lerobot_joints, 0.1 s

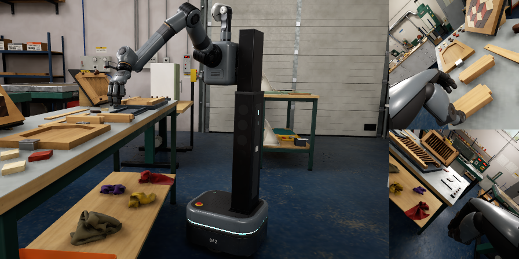R joints -16 54 43 121 86 -93 -23, 402 -482 995, 0 1 -100, 87 50 1, 0, tips 16 38 123, 24 49 124, 6 50 125, -13 51 121. L joints 25 131 -82 101 82 -46 112, 200 793 934, 1 0 -100, 40 -92 1, 55, tips 17 -11 124, 27 -83 124, 6 -83 125, -13 -41 66. Torso joints 619. Base. Camera -727 1844 1051, 46 -87 -17, -88 -47 2
{"right_j1.pos": -15.7, "right_j2.pos": 53.6, "right_j3.pos": 43.4, "right_j4.pos": 121.1, "right_j5.pos": 85.6, "right_j6.pos": -92.6, "right_j7.pos": -23.1, "right_grip.pos": 0, "right_thumb_x.pos": 15.6, "right_thumb_y.pos": 38.4, "right_thumb_z.pos": 123.3, "right_index_x.pos": 23.6, "right_index_y.pos": 49.1, "right_index_z.pos": 124.4, "right_middle_x.pos": 5.6, "right_middle_y.pos": 50.1, "right_middle_z.pos": 124.5, "right_ring_x.pos": -13.0, "right_ring_y.pos": 51.4, "right_ring_z.pos": 121.3, "left_j1.pos": 24.6, "left_j2.pos": 131.2, "left_j3.pos": -81.9, "left_j4.pos": 101.3, "left_j5.pos": 82.2, "left_j6.pos": -45.7, "left_j7.pos": 112.5, "left_grip.pos": 58, "left_thumb_x.pos": 16.8, "left_thumb_y.pos": -10.9, "left_thumb_z.pos": 123.8, "left_index_x.pos": 26.8, "left_index_y.pos": -82.9, "left_index_z.pos": 124.5, "left_middle_x.pos": 5.6, "left_middle_y.pos": -82.8, "left_middle_z.pos": 124.8, "left_ring_x.pos": -13.1, "left_ring_y.pos": -40.5, "left_ring_z.pos": 66.5, "t1.pos": 618.7, "forward.pos": 0.0, "left.pos": 0.0, "turn_left.pos": 0.0}

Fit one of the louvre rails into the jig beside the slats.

{"right_j1.pos": -15.7, "right_j2.pos": 53.6, "right_j3.pos": 43.5, "right_j4.pos": 121.1, "right_j5.pos": 85.6, "right_j6.pos": -92.6, "right_j7.pos": -23.2, "right_grip.pos": 0, "right_thumb_x.pos": 16.2, "right_thumb_y.pos": 42.0, "right_thumb_z.pos": 122.1, "right_index_x.pos": 23.6, "right_index_y.pos": 51.9, "right_index_z.pos": 124.3, "right_middle_x.pos": 5.6, "right_middle_y.pos": 49.7, "right_middle_z.pos": 124.4, "right_ring_x.pos": -13.4, "right_ring_y.pos": 51.3, "right_ring_z.pos": 121.3, "left_j1.pos": 23.8, "left_j2.pos": 129.7, "left_j3.pos": -82.6, "left_j4.pos": 101.2, "left_j5.pos": 80.0, "left_j6.pos": -44.4, "left_j7.pos": 115.2, "left_grip.pos": 58, "left_thumb_x.pos": 16.9, "left_thumb_y.pos": -10.9, "left_thumb_z.pos": 123.8, "left_index_x.pos": 26.5, "left_index_y.pos": -83.0, "left_index_z.pos": 124.5, "left_middle_x.pos": 5.6, "left_middle_y.pos": -82.9, "left_middle_z.pos": 124.7, "left_ring_x.pos": -13.3, "left_ring_y.pos": -40.5, "left_ring_z.pos": 66.6, "t1.pos": 618.7, "forward.pos": 0.0, "left.pos": 0.0, "turn_left.pos": 0.0}
